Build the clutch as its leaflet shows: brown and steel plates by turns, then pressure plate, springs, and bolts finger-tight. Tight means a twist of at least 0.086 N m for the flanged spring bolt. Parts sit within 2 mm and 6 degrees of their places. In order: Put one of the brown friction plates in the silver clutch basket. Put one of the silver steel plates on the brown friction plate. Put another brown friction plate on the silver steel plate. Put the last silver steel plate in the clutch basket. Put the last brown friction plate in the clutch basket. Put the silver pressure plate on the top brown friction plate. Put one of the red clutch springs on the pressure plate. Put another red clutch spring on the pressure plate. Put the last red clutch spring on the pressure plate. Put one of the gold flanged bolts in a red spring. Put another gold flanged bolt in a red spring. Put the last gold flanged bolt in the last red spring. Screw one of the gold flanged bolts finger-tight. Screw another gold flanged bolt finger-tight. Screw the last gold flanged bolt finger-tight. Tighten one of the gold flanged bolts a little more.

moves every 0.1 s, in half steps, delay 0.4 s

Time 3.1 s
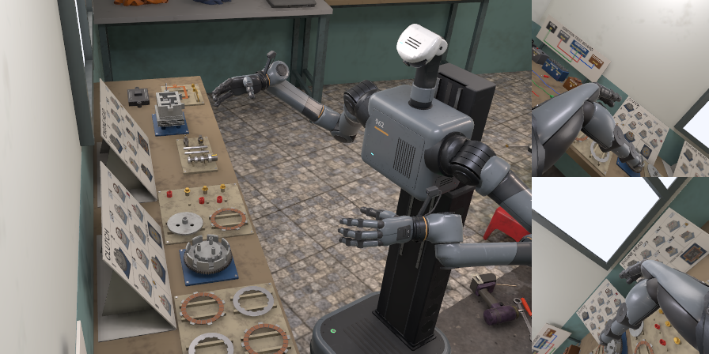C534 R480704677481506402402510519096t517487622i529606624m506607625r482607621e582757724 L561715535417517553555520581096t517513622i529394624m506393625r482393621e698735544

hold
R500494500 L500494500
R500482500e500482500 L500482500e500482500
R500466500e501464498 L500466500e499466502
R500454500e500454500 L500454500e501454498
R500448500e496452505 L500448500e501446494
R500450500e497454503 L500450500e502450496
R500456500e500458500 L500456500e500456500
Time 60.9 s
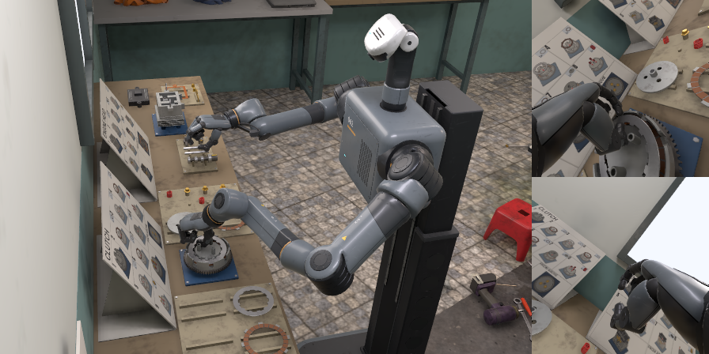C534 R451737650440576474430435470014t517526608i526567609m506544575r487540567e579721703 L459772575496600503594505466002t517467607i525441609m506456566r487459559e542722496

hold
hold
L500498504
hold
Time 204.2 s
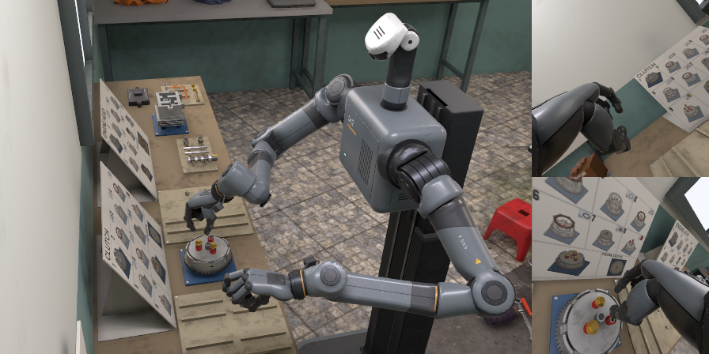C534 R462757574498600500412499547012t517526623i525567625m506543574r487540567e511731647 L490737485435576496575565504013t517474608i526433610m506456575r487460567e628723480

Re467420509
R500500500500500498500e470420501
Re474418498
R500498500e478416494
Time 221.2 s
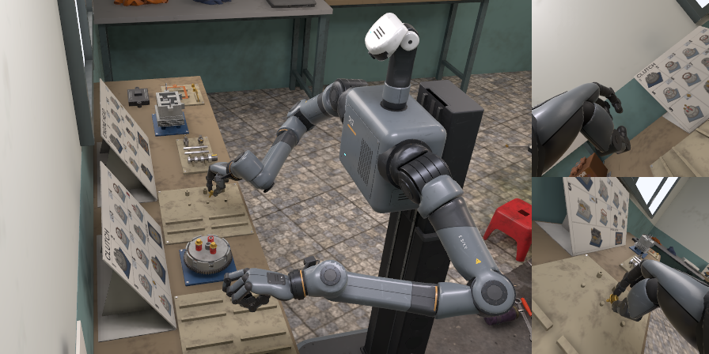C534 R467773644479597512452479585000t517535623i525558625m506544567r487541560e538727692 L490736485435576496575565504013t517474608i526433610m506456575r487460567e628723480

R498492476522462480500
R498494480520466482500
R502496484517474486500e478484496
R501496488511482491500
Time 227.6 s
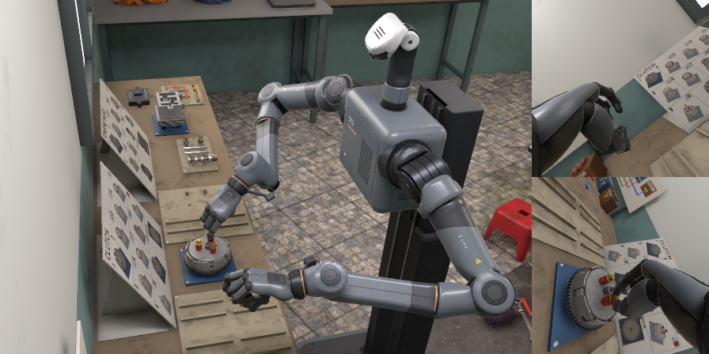C534 R468762576456590506451482415000t516536623i524558625m506545564r486543557e515711685 L490736485435576496575565504013t517474608i526433610m506456575r487460567e628723480

R498500502478592482500t504516495i499486494
R498498502475590486500t504517495i499485494
R498498502477576492500
R500498502482558496500e514524461
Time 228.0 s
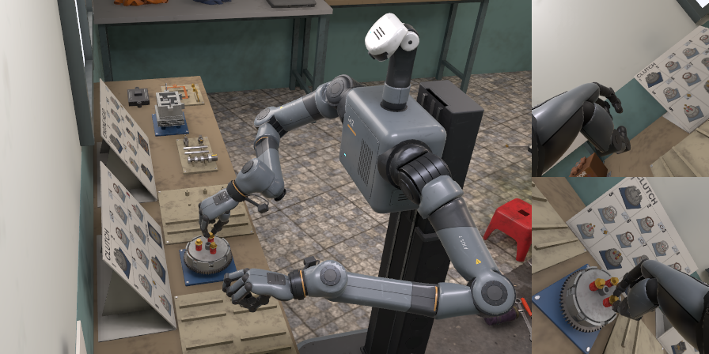C534 R469762576484597516406490468000t515535623i524557624m506545564r486543557e512724668 L490737485435576496576565504013t517474608i526433610m506456575r487460567e628723480

R500498502490532499500
Rt507516494
R498498500500502502500
Rt507515495i499487494
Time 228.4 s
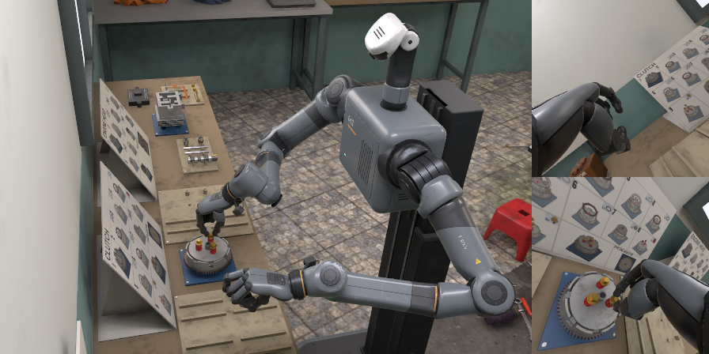C534 R469762576500600503405499530000t514536623i524556624m506545564r486543557e516735654 L490737485435576496576565504013t517474608i526433610m506456575r487460567e628723480

R498498500500500500500t507516494i499485493
Rt505513496i499489495
Rt502505499i500496499
Rt499500500i500501500
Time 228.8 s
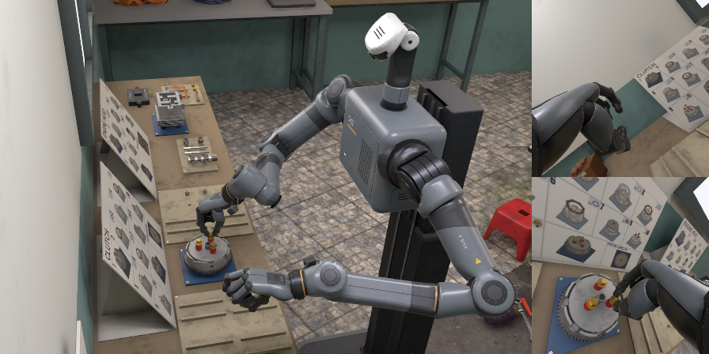C534 R469762576500600500408500539000t514536623i524556624m506545564r486543557e516736652 L490736485435576496575565504013t517474608i526433610m506456575r487460567e628723480

Rt500499500i500502500
R500500500t500499500i500502500
Rt501498499i500503500
Rt501494499i500506500m500500502r500499501
Rt503492500i501507501m500499506r500499505
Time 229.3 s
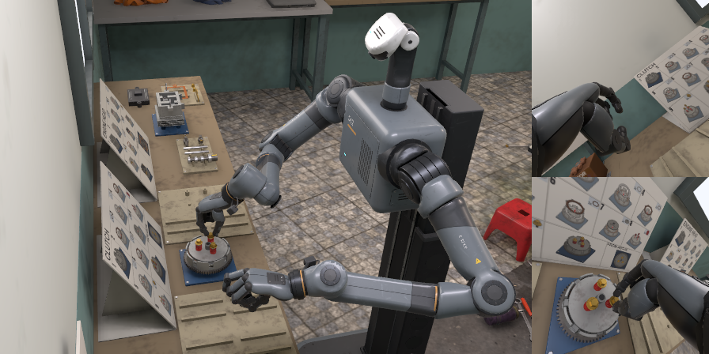C534 R469762576500600500408500539000t514534624i524557624m506545564r486543557e516736652 L490736485435576496575565504013t517474608i526433610m506456575r487460567e628723480

Rt502495500m500499507r500497507
Rm500499507r500498507
Rt501500500i500501500m500500505
Ri500501500r500500503
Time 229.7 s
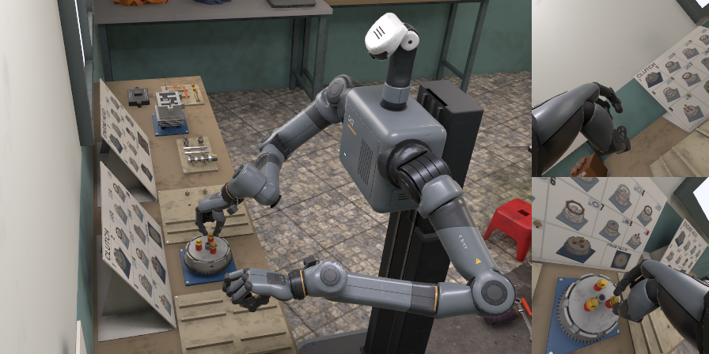C534 R469761576500600500408500538005t514531623i525560624m506545564r486543557e516736652 L490737485435576496576565504013t517474608i526433610m506456575r487460567e628723480

R500498500m500501502
R500490500500498500500
R500480500500494500500
R500474500500480500500
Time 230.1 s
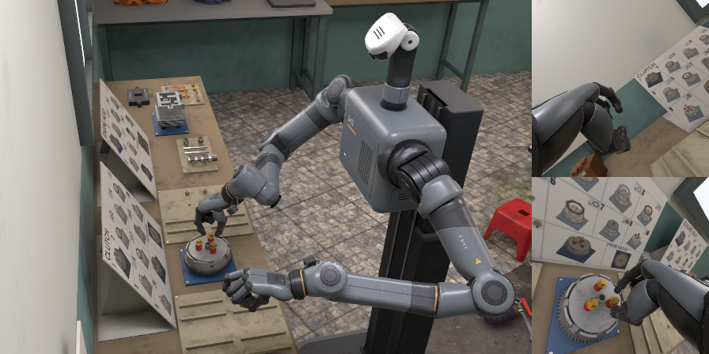C534 R469762576500600500408500538012t516526623i525566625m506543573r487540565e516736652 L490737485435576496575565504013t517474608i526433610m506456575r487460567e628723480

R502472498500462500500
R502478498500442500500
R502486500500424500500e497466574
R502490500498412500500e502460585
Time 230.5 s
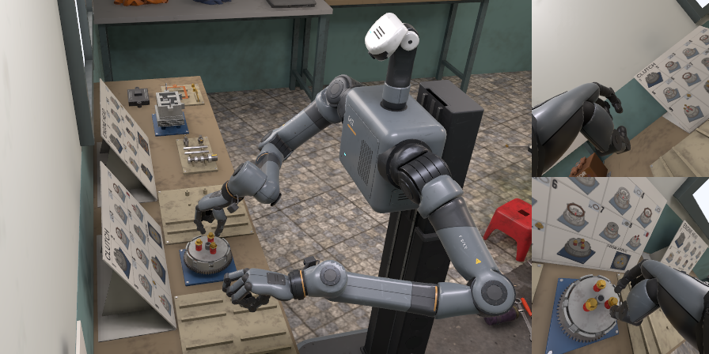C534 R469760576500600500407500537013t517526623i525566625m506544575r487540567e516735652 L490737485435576496576565504013t517474608i526433610m506456575r487460567e628723480

R502494500498408500500e507456579
R502494498498408500500
R502494498498408500500
R500494498498416500500
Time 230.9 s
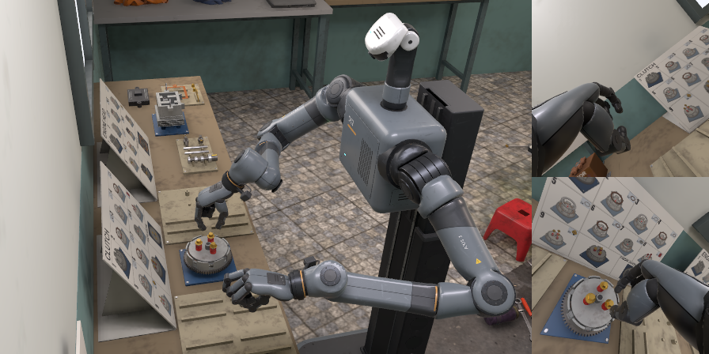C534 R469755576500600501400500495013t517526623i525566625m506544575r487540567e515730663 L490737485435576496575565504013t517474608i526433610m506456575r487460567e628723480

R500494498498430500500
R500496498498450500500
R498498500498470500500
R500500500498486500500
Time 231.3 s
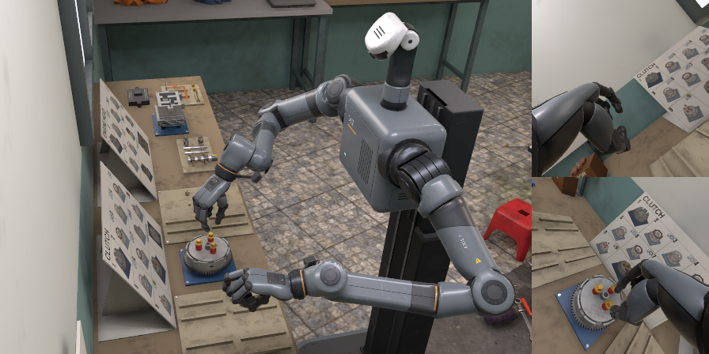C534 R469754576500600501427501432013t517526623i525566625m506544575r487540567e515720677 L490736485435576496575565504013t517474608i526433610m506456575r487460567e628723480

hold
hold
hold
Rt500499501i500502501m500500501
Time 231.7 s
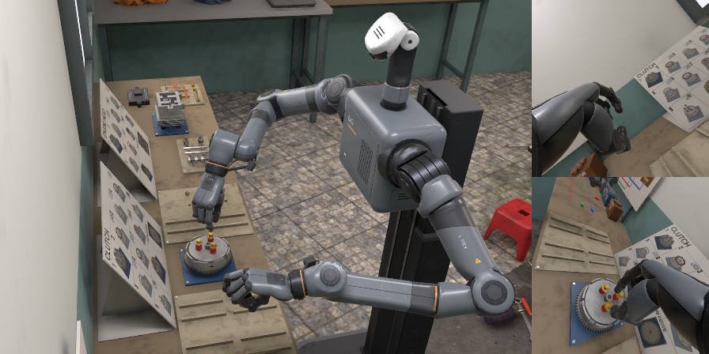C534 R469753575499600501458500409013t517526623i525566625m506544575r487540567e513714680 L490737485435576496576565504013t517474608i526433610m506456575r487460567e628723480

Rt500491502i501512502m500501512
Rt500478502i502522502m500515535
Rt500468499i503532498m500537545
Rt500471496i503528496m500557534
Rm500542515
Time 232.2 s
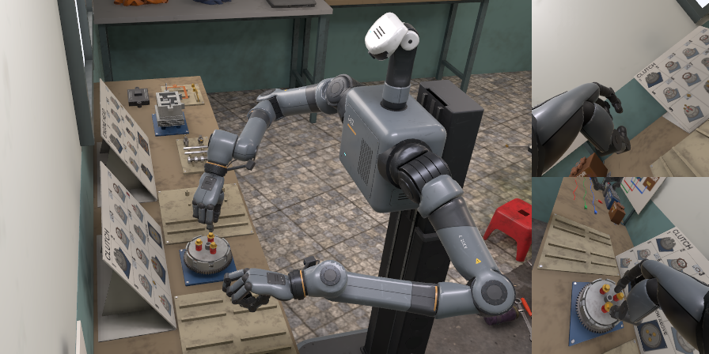C534 R469753575500600500461500408015t517525624i525568626m506544576r487540567e513713681 L490737485435576496575565504013t517474608i526433610m506456575r487460567e628723480

Rm500526501
Rm500512499
hold
R500500500500496500500t500512502i499495501m500492500
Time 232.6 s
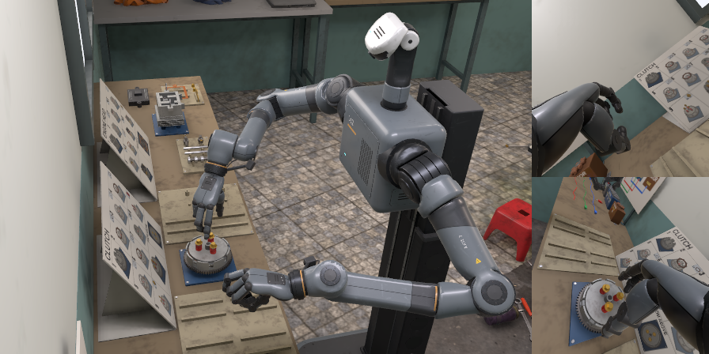C534 R469753575500600500461500408088t517492623i529603624m506589625r487540567e513713681 L490736485435576496575565504013t517474608i526433610m506456575r487460567e628723480

R500500500500492500500t500518502i499489501m500488500
R498500500500484500500t500517501i499488501m500488500
R498500502500476500500t500513500i499488500m500488500
R500502502500468500500t500513500i499488500m500488500
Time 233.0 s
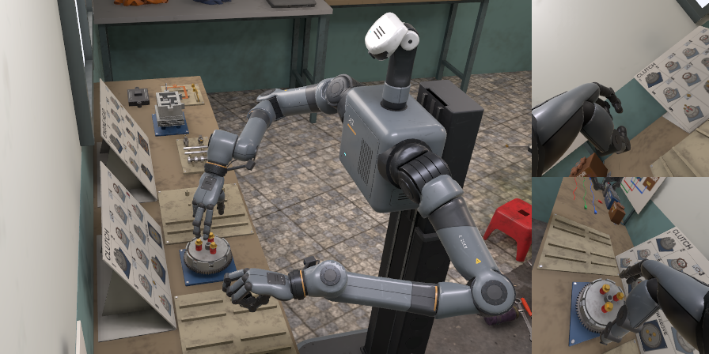C534 R469753575500600500461500408096t517488622i529606623m506606624r487540567e513713681 L490737485435576496576565504013t517474608i526433610m506456575r487460567e628723480

R500502500500460500500t500515500i499488500m500488500
R500502500500458500500t500514500i499488500m500488500
R498502500500458500500t500510500i499488500m500488500
R498502500500456500500t500507500i499488500m500488500
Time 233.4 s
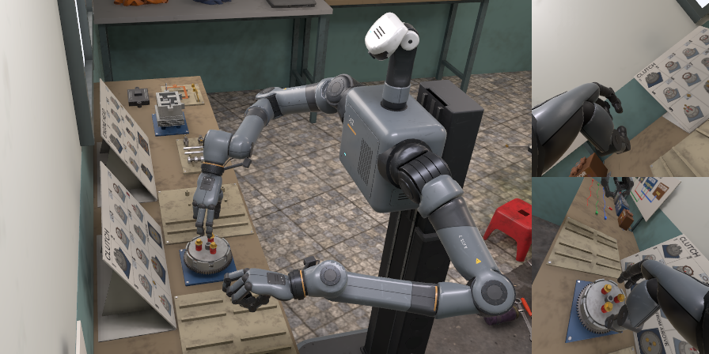C534 R469753575500600500475500403065t517508623i528590625m506589624r487540567e512712680 L490737485435576496575565504013t517474608i526433610m506456575r487460567e628723480

R500502500500456500500t500501500i500495500m500495500
R500504502500456500500t500502500i499494500m500495500
R500502500500456500500t500502499i500498499m500498499
R498502500500458500500t500501500i500498500m500498500
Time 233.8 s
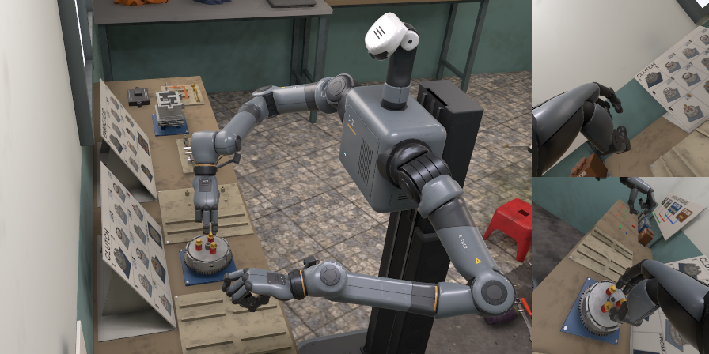C534 R469754575499600500503500400037t517523624i526577625m506576625r487540567e509709678 L490736485435576496575565504013t517474608i526433610m506456575r487460567e628723480

R498502500502458500500t500503500i500498500m500498500
R500502500502456500500t501508498i500495499m500496499r500500498
R500504500500456500500t500501500i500499500m500499500r500500501
R498504500500456500500t500497500m500501500r500500501
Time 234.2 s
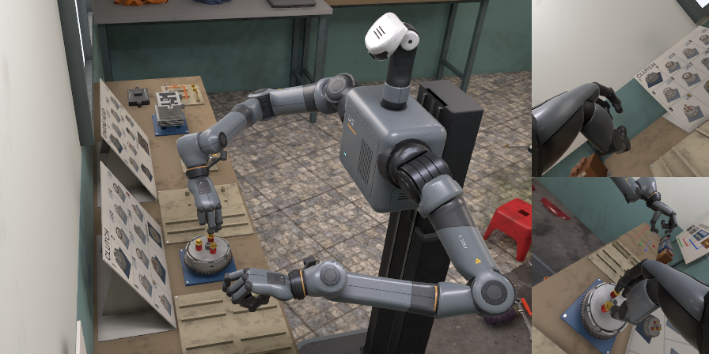C534 R469754575500600499541500409025t517527623i525568624m506568624r487540567e505709672 L490736485435576496576565504013t517474608i526433610m506456575r487460567e628723480

R498502502500458500500m500502501r500500501
R500502500500458500500
R500502500502456500500
R500502500502456500500
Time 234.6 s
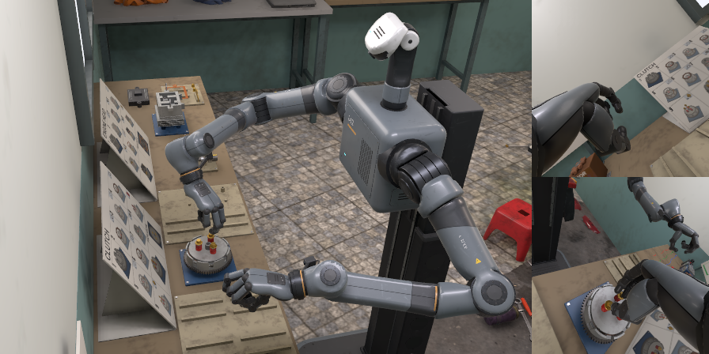C534 R469755575500600500566500424018t517531622i525565624m506565624r487540566e501709664 L490737485435576496576565504013t517474608i526433610m506456575r487460567e628723480

R500502500500458500500
R498504500500458500500e487486463
R500506500502456502500
R500506500500456502500e489482465
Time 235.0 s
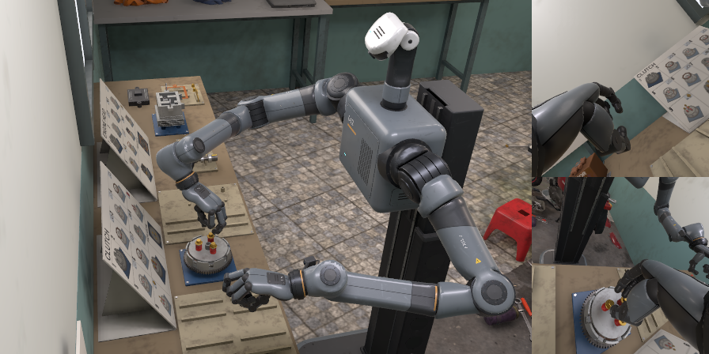C534 R469756576500600500589500454024t517526623i525567625m506567625r487540567e498708655 L490736485435576496576565504013t517474608i526433610m506456575r487460567e628723480

R500508500500456500500e487470467
R500510500500458500500e487464469
R500510500500464500500e489470469
R500508500502472500500e496476480
